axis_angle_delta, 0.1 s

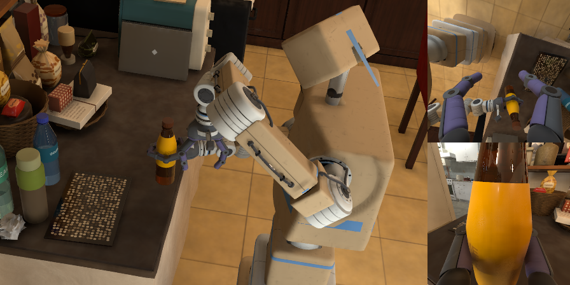R 498 -137 154, 92 39 0, 39 -92 0, 0, tips 0 -8 143, 0 4 142. L 318 71 313, 0 0 -100, 95 30 0, 68, tips 0 46 146, 0 -39 147. Camera 225 1213 1292, 5 -78 -62, -99 -13 9

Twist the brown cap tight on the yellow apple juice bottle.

right position: -4.8 4.1 0.0; rotation: 0.05 -0.01 1.00 6.3; thumb: 0.0 1.8 -0.9; index: 0.0 -2.0 -1.0
left position: 0.0 0.1 0.0; rotation: 0.00 -0.01 1.00 27.7; gripper: 5.7; thumb: 0.0 -0.8 0.0; index: 0.0 0.3 0.0
